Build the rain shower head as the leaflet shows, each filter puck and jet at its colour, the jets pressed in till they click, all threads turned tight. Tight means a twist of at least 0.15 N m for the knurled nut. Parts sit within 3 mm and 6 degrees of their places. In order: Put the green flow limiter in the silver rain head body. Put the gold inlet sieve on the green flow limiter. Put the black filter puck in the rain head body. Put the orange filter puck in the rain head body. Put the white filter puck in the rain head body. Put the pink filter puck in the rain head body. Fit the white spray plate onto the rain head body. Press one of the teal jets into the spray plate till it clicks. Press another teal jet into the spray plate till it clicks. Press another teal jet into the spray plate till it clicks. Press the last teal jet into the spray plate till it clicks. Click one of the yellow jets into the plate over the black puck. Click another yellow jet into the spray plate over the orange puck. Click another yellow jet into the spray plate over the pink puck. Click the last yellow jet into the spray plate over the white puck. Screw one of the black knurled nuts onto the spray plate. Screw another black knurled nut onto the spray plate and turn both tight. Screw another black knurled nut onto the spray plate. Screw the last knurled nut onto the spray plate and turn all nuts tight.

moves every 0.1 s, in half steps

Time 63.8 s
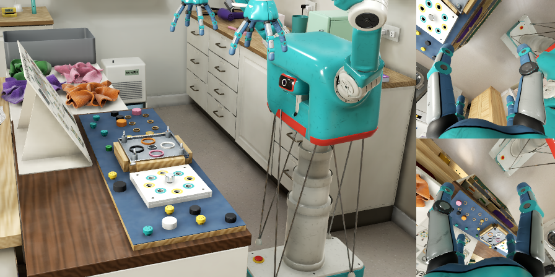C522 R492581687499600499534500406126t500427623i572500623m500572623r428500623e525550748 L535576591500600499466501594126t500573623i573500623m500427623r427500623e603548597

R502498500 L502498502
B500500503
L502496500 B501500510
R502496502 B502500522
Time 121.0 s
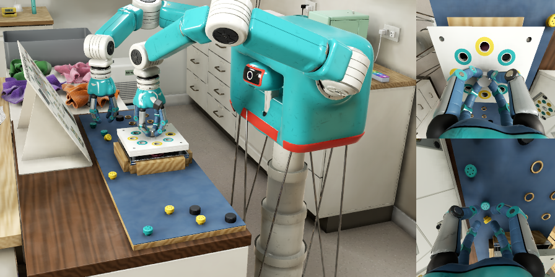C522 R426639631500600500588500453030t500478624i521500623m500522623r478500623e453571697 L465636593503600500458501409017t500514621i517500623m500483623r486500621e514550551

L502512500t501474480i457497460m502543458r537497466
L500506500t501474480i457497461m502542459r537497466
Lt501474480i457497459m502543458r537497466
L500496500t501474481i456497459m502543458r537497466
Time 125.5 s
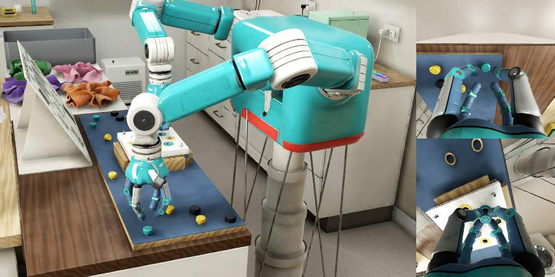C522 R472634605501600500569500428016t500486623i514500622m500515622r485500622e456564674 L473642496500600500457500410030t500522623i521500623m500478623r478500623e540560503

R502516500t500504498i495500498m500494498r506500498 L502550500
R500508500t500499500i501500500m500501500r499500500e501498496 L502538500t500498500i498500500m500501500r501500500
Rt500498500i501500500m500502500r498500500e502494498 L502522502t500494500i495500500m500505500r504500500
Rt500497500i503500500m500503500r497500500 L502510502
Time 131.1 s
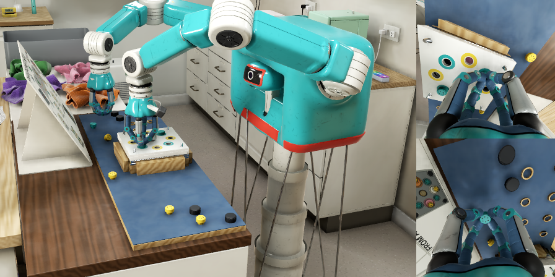C522 R423640649500600500580500440015t500485622i514500622m500513622r486500622e456570712 L460638581499600500493500400005t500511623i507500621m500493621r492500621e514550547

R551472416500506500500m500476485e490482447 L502496502i509500503m500491503r492500503
R553474416500506500500e492484443 L504482501i510500503m500491503r491500503
R554474415500506500500t500517490i474500483m500475484r526500483 L505470495t500504500i512500503m500489503r492500502
R556474415500508500500 L512470470t500510500i512500501m500488501r490500500
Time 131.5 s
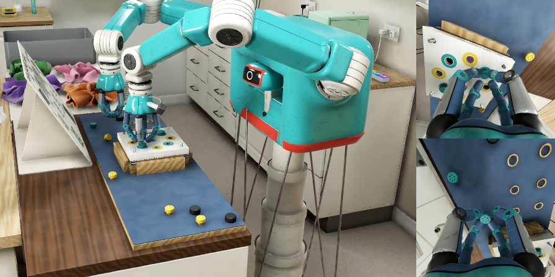C522 R434635631500600500577500436015t500485622i514500622m500513622r486500622e454567699 L460635581500600500492500400017t500514623i517500624m500483624r484500624e515549546

R554476415500508500500 L522480442500502500500i507500500m500492500
R554478415500506500500 L531490419500504500500i503500499m500496499e532476443
R554480415500506500500 L535496408500506500500r498500500
R553484420498508500500e509488424 L537500404
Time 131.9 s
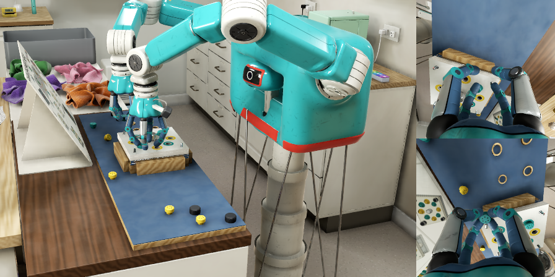C522 R446631613500600500573500432015t500485622i514500622m500513622r486500622e454565684 L466633565500600500490500400034t500523623i524500623m500476623r476500623e522544535

R548490426498508500500 L537504404500504500500
R538496442500506500500 L535506404500504500500
R528500458500506500500 L535508404500504500500t500499500m500501500r501500500
R515500478 L535512406498504500500t500494498i493500497m500507497r507500497
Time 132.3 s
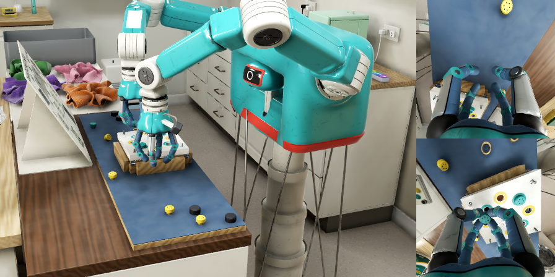C522 R454630600500600500570500428015t500485622i514500622m500513622r486500622e456565671 L473634544500600500487500401034t500523623i524500623m500476623r477500623e532543520

L535514406498504500500t500498500i498500500m500502500r502500500
L532514413500504500500t500495498i492500497m500508497r508500497
L531516419500504500500t500502500i502500501m500499501r498500501
L525516434500504500500t500502501m500498501
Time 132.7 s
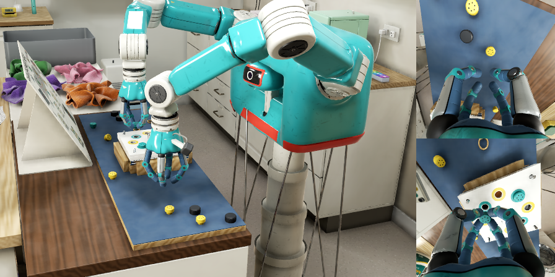C522 R455630599500600500569500428015t500485622i514500622m500513622r486500622e457565670 L481638525500600500484500401023t500519622i518500621m500482621r482500621e541546509

L517514453
R502498502 L509508477498502500500
L503500493
hold
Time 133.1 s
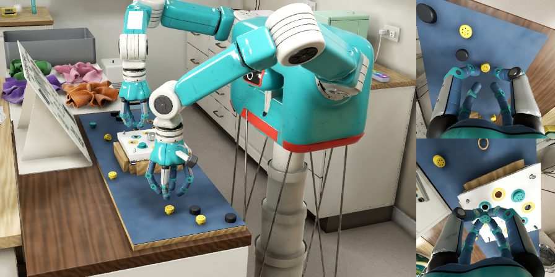C522 R455630599500600500569500428015t500485622i514500622m500513622r486500622e457565670 L483641519500600500482500402029t500522623i522500623m500479623r479500623e543548506

hold
hold
hold
R502512502
R502526502
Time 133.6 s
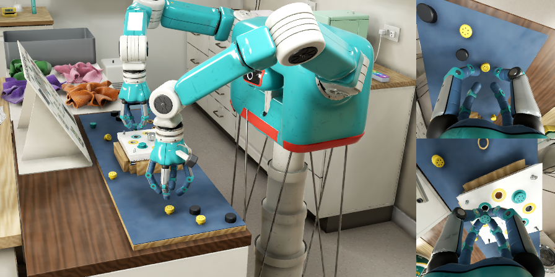C522 R455633599500600500569500428015t500485622i514500622m500513622r486500622e456566670 L483641519500600499482499402029t500522623i522500623m500479623r478500623e543548506

R502528502
R502520502t500513493i480500488m500481489r520500488
R502512502t500504498i493500497m500493497r507500497
R502506502t500499500i501500500m500501500r499500500
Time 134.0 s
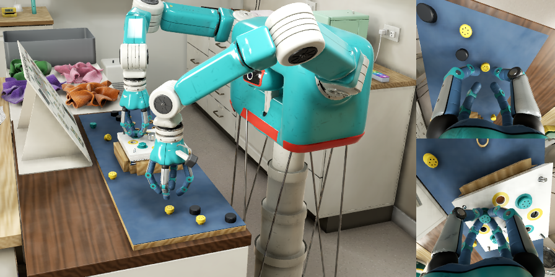C522 R455637599500600500569500428017t500484622i515500623m500514622r485500623e456569670 L483641519500600499482499402029t500522623i522500623m500479623r478500623e543548506

Rt500498500i502500500m500502500r498500500
R502498500t500497500i503500500m500503500r497500500
R502484500t500497500i503500500m500503500r497500500
R502472500t500503501i496500501m500497501r504500501
